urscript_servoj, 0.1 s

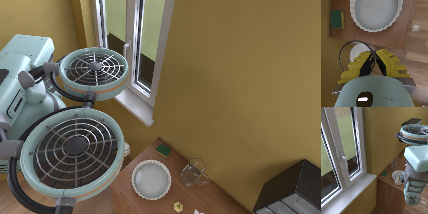R joints 108 1 11 29 21 -29 21, 110 -352 1017, -13 -46 -88, -89 45 -11, 1. Torso joints 833. Camera -440 -393 2046, 65 -17 -74, -8 -99 15
servoj([1.8809, 0.0114, 0.1968, 0.5096, 0.3686, -0.5137, 0.3636])
rq_move(251)
set_torso([0.833])

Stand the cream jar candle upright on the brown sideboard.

servoj([1.9518, 0.0436, 0.2136, 0.4647, 0.3691, -0.4901, 0.3836])
rq_move(255)
